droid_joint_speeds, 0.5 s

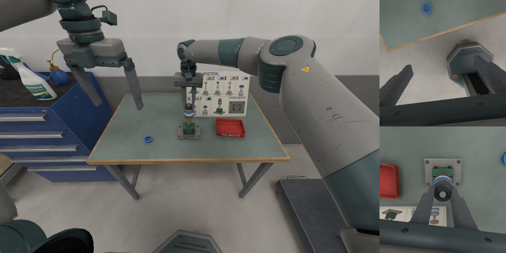R joints 104 -7 -112 52 -65 80 54, 707 101 993, 0 0 -100, 0 100 0, 32. L joints 120 55 -87 122 120 -103 71, 443 279 1176, 0 0 -100, 0 -100 0, 128. Torso joints 690. Base. Head 8 45. Camera 137 15 1418, 70 10 -71, 14 -99 0

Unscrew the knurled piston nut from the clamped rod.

[-0.08, 0.03, 0.19, 0.01, -0.19, 0.09, -2.02, 0.84, 0.00, 0.00, 0.00, 0.00, 0.00, 0.00, 0.00, 0.00, 0.000, 0.000, 0.000, 0.000, 0.00, 0.00]
